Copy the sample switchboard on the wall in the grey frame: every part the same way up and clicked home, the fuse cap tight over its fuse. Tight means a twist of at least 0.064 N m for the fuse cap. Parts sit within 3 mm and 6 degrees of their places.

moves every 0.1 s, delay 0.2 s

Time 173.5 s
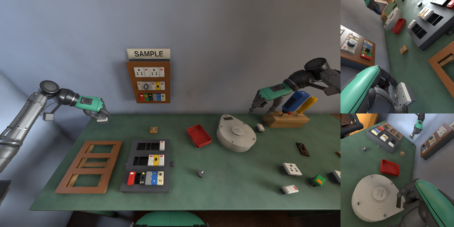C544 R604589350500600500400500508043t515507625i515587625m507544574r490540566l478539559e614546271 L411604351496597525401500485026t515482624i516428626m506455563r490457556l478459551e393575259 E500538

B491451501
B491447501
B491444500
L501499500 B490442500
B490441500
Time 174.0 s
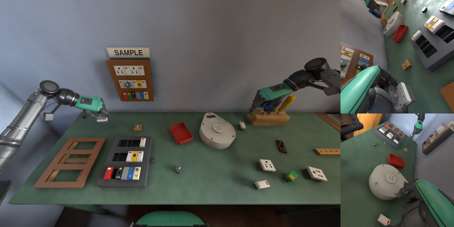C544 R604589350500600500400500508043t515507625i515587625m507544574r490540566l478539559e614546271 L411604351496597526401500485026t515482624i516428626m506455563r490457556l478459551e393575259 E500538

B490441500
B490441500
B490442501
B490443500
B490446500
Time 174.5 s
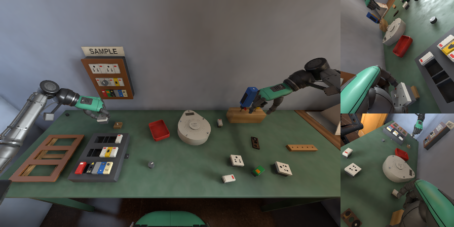C544 R603590350500600500400500508043t515507625i515587625m507544574r490540566l478539559e613546271 L411604351496597526401500485026t515482624i516428626m506455563r490457556l478459551e392575259 E500538

B491449500
B492453500
B493457500
B494462501
B494467500
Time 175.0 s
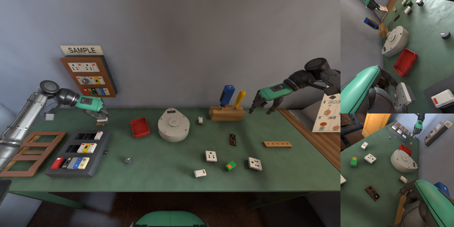C544 R603590350500600500400500508043t515507625i515586625m507544574r490540566l478539559e613546271 L411604351496597526401500485026t515482624i516428626m506455563r490457556l478459551e392575259 E500538

B495473500
B496479500
B498485500
B499491500
hold
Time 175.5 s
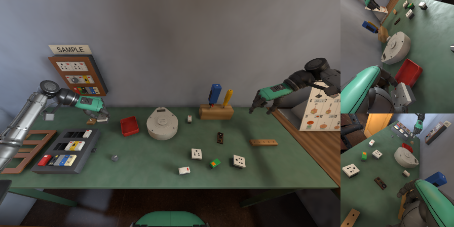C544 R603590350500600500400500508043t515507625i515587625m507544574r490540566l478539559e613546271 L411604351496597526401500485026t515482624i516428626m506455563r490457556l478459551e392575259 E500538

hold
hold
hold
Lt503477495i502522494
hold
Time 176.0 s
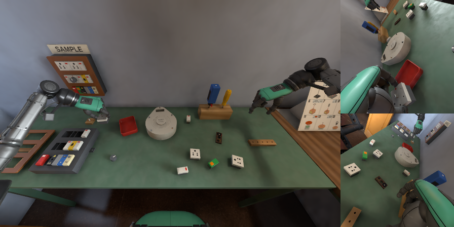C544 R604589350500600500400500508043t515507625i515587625m507544574r490540566l478539559e614546271 L411604351496597526401500485026t515482624i516428626m506455563r490457556l478459551e393575259 E500538

hold
hold
L497499498500497500500
L493499494500493500500
L481500486500483500500
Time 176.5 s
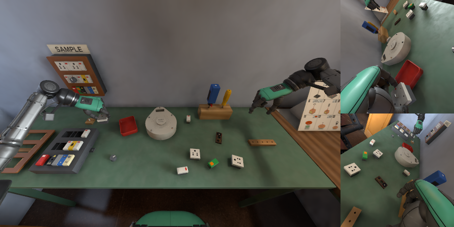C544 R603590350500600500400500508043t515507625i515587625m507544574r490540566l478539559e614546271 L411604351496597525401500484026t516482624i515428625m506455563r490457556l478459551e392575258 E500538

L470501478499472500500
L460501471499463500500
L455500467499458500500e487501442
L453500466499456500500e496506445
L453500466499455500500e505510452
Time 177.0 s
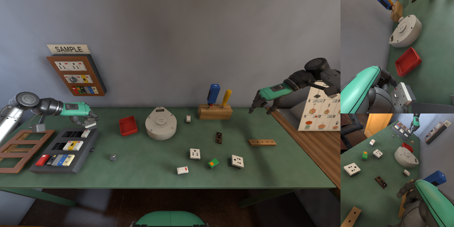C544 R603590350500600500400500508043t515507625i515587625m507544574r490540566l478539559e614546271 L394604339484597520423500437026t516482624i515428625m506455563r490457556l478459551e385576236 E500538

L453501467499455501500e510512461
L454502468499457501500
L462510473498464501500t501477495
L472515480499473500500
L484516489499485500500
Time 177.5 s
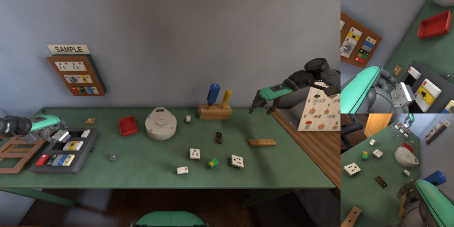C544 R603590350500600500400500508043t515507625i515587625m507544574r490540566l478539559e613546271 L371605322475597504487501401026t516482624i515428625m506455563r490457556l478459551e389582217 E500538

L493513495499493501500
L498507499499498501500
hold
hold
Lt500477495
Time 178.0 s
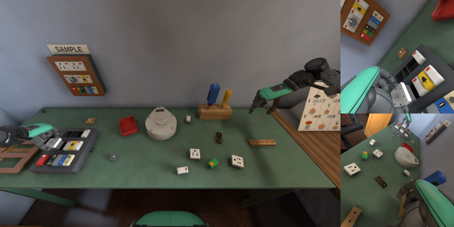C544 R603590350500600500400500508043t515507625i515587625m507544574r490540566l478539559e614546271 L367610318474597500501500400026t516482624i515428625m506455563r490457556l478459551e392584214 E500538

hold
L502500502500501501500
L504501505500502502500
L504501507500502503500
L503502506499502502500
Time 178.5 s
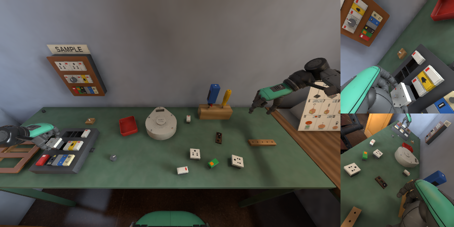C544 R603590350500600500400500508043t515507625i515587625m507544574r490540566l478539559e614546271 L367610320473596500500500400026t515482624i515428625m506455563r490457556l478459551e392584215 E500538

hold
L501500501
hold
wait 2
L500500500502500500500
L499501500503499500500
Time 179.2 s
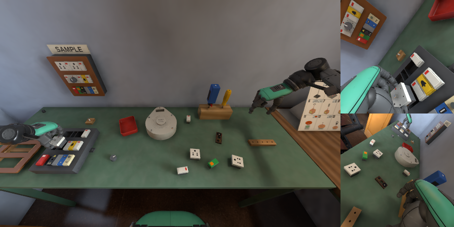C544 R603590350500600500400500508043t515507625i515587625m507544574r490540566l478539559e614546271 L368611321471596500498499400026t515482624i515428625m506455563r490457556l478459551e391583216 E500538

L499505499
L500507499501499499500
L501508499
L501507500
L500506500
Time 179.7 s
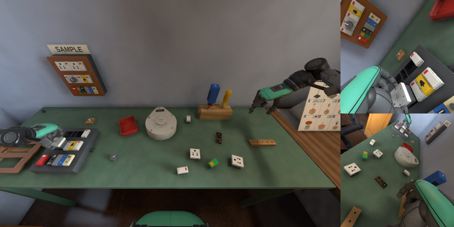C544 R603590350500600500400500508043t515507625i515587625m507544574r490540566l478539559e614546271 L368613321472596502499502400026t515482624i515428625m506455563r490457556l478459551e393585215 E500538

L499504500
L499505500
L500505500
L500504500
hold
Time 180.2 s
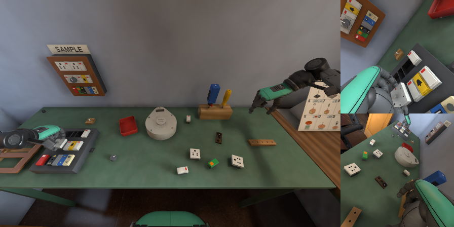C544 R603590350500600500400500508043t515507625i515587625m507544574r490540566l478539559e613546271 L368616321472596502499502400026t515482624i515428625m506455563r490457556l478459551e394586215 E500538

hold
L500503500t501483497i502517496
L500505500500499500500t500494499i500506499
L500505500t500501500i500499500
L500503500i500499500
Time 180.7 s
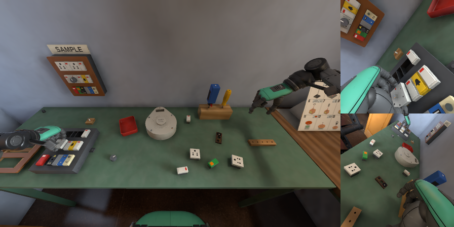C544 R603590350500600500400500508043t515507625i515587625m507544574r490540566l478539559e613546271 L368617321472596502500502400026t514483624i515428625m506455563r490457556l478459551e394586215 E500538

L500497500t501501500i501498500
L499490500500500497500t501502500i501498500
L497487499499500484500t500505500i500493500m500500502r500501501l500501501
L495488498498501473500t500506500i499492500m500501506r500501502l501503503
L496492499499501478500t500503500m500502507r500502506l500501504
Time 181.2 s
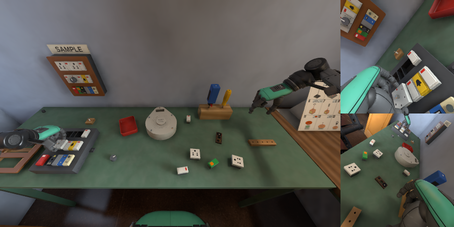C544 R603590350500600500400500508043t515507625i515587625m507544574r490540566l478539559e613546271 L368615321480598501501501400032t515487624i516424626m506455563r490457556l478459551e393585216 E500538

Lt501500500i500498500m500501507r500501504l501501503
Lm500500505l501500506
Lt500499500m500500504r500502503
Lr500502503
Lr500501503
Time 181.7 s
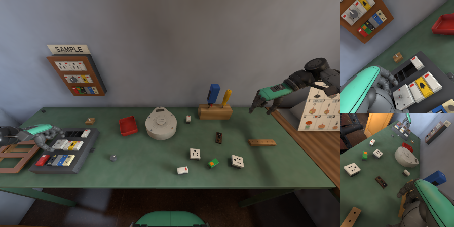C544 R603590350500600500400500508043t515507625i515587625m507544574r490540566l478539559e613546271 L368613321499600500500500400036t515489624i515418626m506457573r490460562l479461558e391584219 E500538

Lt500495500i500505500r500499503l500500501
L500499500t500489500i500511500
Lt500488500i500512500
Lt500489500i500511500
Lt500496500i500506500
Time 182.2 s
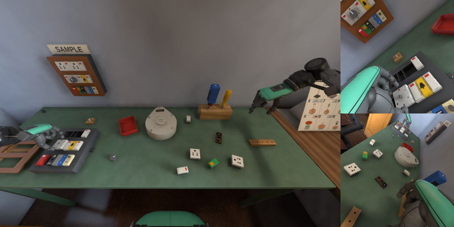C544 R603590350500600500400500508043t515507625i515587625m507544574r490540566l478539559e614546271 L368613321499600500500500400023t515480624i515428626m506457574r490460566l479461560e391584219 E500538

Lt500497500i500504500
Lt500500499i500503500
Lt500495499i500507498m500500499r500500499l500500499
Lt500498500i500500499m500499500r500500501l501500500
Li500498500r500500501
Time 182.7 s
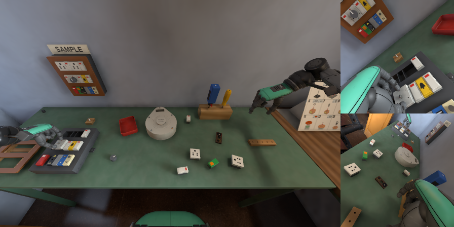C544 R603590350500600500400500508043t515507625i515587625m507544574r490540566l478539559e614546271 L368613321499600500500500400012t515474624i515436625m506457574r490460566l479461560e391584219 E500538

Lm500500501r500500501
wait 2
L500501500
L500502500
L500504500
L500506499
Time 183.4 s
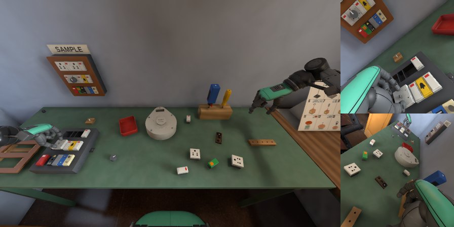C544 R603590350500600500400500508043t515507625i515587625m507544574r490540566l478539559e613546271 L368613321499600500500500400012t515473624i515434625m506457574r490460566l479461560e391584219 E500538

L500509499t500499500
L500511500
L499512500i499500500
L499513500
L499512500
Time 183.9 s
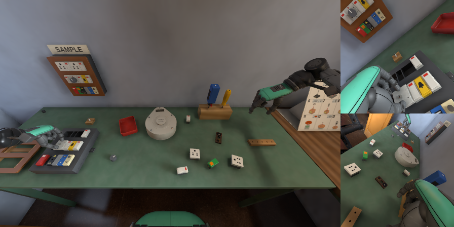C544 R603590350500600500400500508043t515507625i515587625m507544574r490540566l478539559e613546271 L367616321499600501500501400012t515473624i515435625m506457574r490460566l479461560e392585219 E500538

L499510499
hold
L499510499499500499500t500498500
hold
hold
L499506499t500505500i500492500
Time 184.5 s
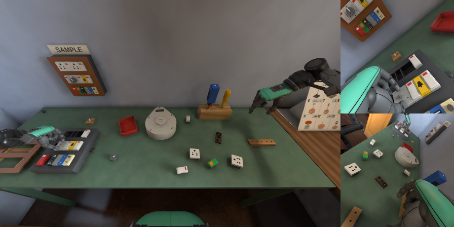C544 R603590350500600500400500508043t515507625i515587625m507544574r490540566l478539559e613546271 L367617321500600500500500400012t515473624i515434625m506457574r490460566l479461560e392585219 E500538

L500501499t500512500i500485500
L503490500t500521500i500477500
L510479500t500520500i500475500
L525477499t500510500i500491500
L540485498500501501500i500501500
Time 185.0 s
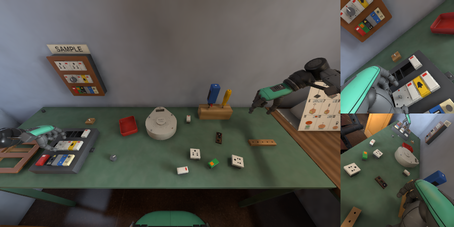C544 R604589350500600500400500508043t515507625i515587625m507544574r490540566l478539559e614546271 L370613320500600500500500400041t515490624i515412625m506457574r490460566l479461560e392584218 E500538

L553493497
L560498498500501500500i500503500
L564500498
L564500497499501499500
L564499497
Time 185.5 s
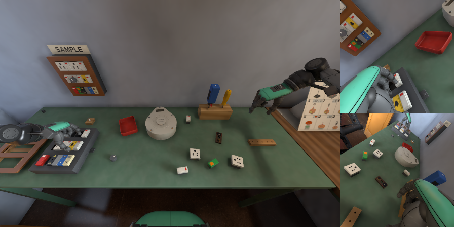C544 R603590350500600500400500508043t515507625i515587625m507544574r490540566l478539559e614546271 L397609320499600500499500400043t515494624i515413625m506457574r490460566l479461560e395588216 E500538

L564499497500502500500
L565499498
L565500498
L565500498500501499500
L564499497e522516526
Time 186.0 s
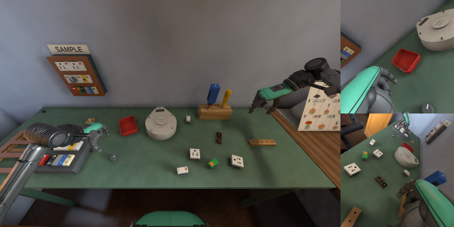C544 R603590350500600500400500508043t515507625i515587625m507544574r490540566l478539559e614546271 L431609319499600500497500400043t515493624i515413625m506457574r490460566l479461560e400592222 E500538

L564499497e528518528
L565499497500502500500e532517529
L565499497
L565499497
L565500497500501499500
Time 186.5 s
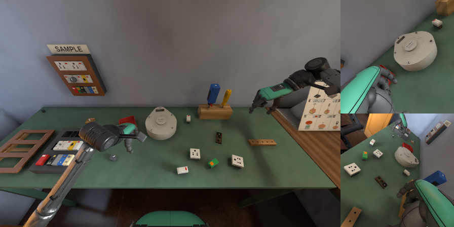C544 R603589350500600500400500508043t515507625i515587625m507544574r490540566l478539559e614546271 L464609318499600500496500400043t515493624i515413625m506457574r490460566l479461560e414601236 E500538

L565500497500502499500
L565499497e541502527
L564499497500501500500e536496531
L564499497500501500500e539494527
L563501497e543494519
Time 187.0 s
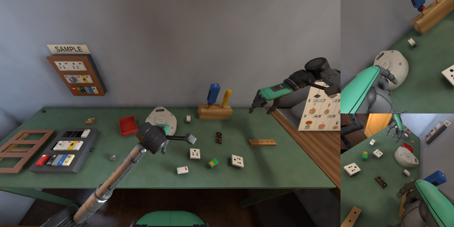C544 R603589350500600500400500508043t515507625i515587625m507544574r490540566l478539559e613546271 L498609317499600500494500400043t515493624i515413625m506457574r490460566l479461560e436603251 E500538

L556506497500501499500
L547512497e528494509
L530513498500501499500e513494509
L515511499e503496507
Le499499503
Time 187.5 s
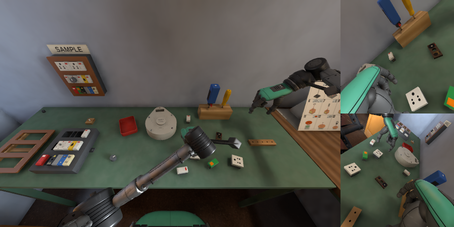C544 R603590350500600500400500508043t515507625i515587625m507544574r490540566l478539559e613546271 L525613316499600500493500400043t515493624i515413625m506457574r490460566l479461560e452600259 E500538

hold
L500500500
L500500500500500500500
L500502499t500498500i500503500
L500509497500501500500t500496500i500505500
L500518495t500496500i500505500
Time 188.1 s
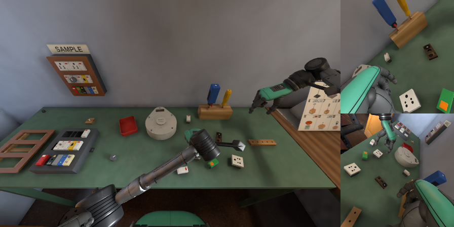C544 R603590350500600500400500508043t515507625i515587625m507544574r490540566l478539559e613546271 L526615316500600500492500400043t515493624i515414625m506457574r490460566l479461560e452599260 E500538

L499523496500501500500t500496500i500505500
L499522498500501500500t500496500i500505500
L500516499t500496500i500505500
L500509499t500497500i500505500
L500503500t500496500i500505500
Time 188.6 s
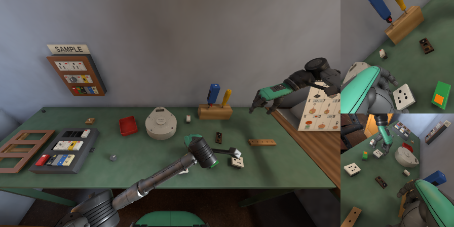C544 R603589350500600500400500508043t515507625i515587625m507544574r490540566l478539559e614546271 L526624314500600500491500400033t515488624i515422625m506457574r490460566l479461560e450601256 E500538

Lt500496500i500505500
Lt500496500i500505500
Li500503500
Lt501489498i502511498m500500498r500500497l500500498
Lt501480496i502519495m500500497l500500497
L500497500t501479495i502521494m500500497r500500497
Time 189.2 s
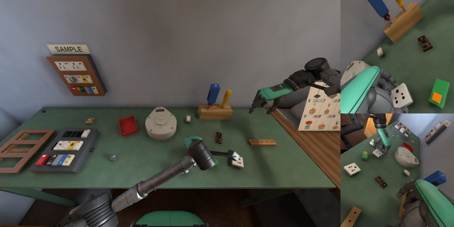C544 R603590350500600500400500508043t515507625i515587625m507544574r490540566l478539559e613546271 L526626314500600500491500400027t515484625i515427626m506457574r490460566l479461560e449601256 E500538

L500492500t501478495i502522494m500500497r500500497l501500497
L499480500i503522494m500500497r500500497
L495469500m500500497r500500497l500500498
L484462502m500500497r500500497l500500498e497495511
L471461505e488495512
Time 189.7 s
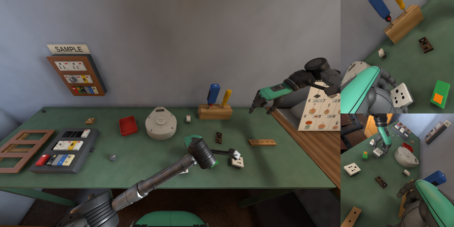C544 R603590350500600500400500508043t515507625i515587625m507544574r490540566l478539559e613546271 L526620314500600500491500400025t515482624i514428625m507457569r491460561l480461555e451601258 E500538

L456470508m500500497r500499497l500499498e475498506
L444481510499499500500e462499500
L437492511e452498497
L436497511500498501500m500499498r499499499l500499499e449497491
L436500511500498501500e451496485
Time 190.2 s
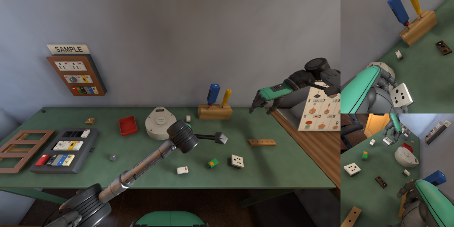C544 R603590350500600500400500508043t515507625i515587625m507544574r490540566l478539559e613546271 L506605318501600500492500400025t515482624i514428625m507457565r491459557l479460553e435599259 E500538

L436499511e453493481
L436500511500499500500m500499499r500499499l500499499e454491478
L436500511500498500500
L436500511
L436501511500498501500
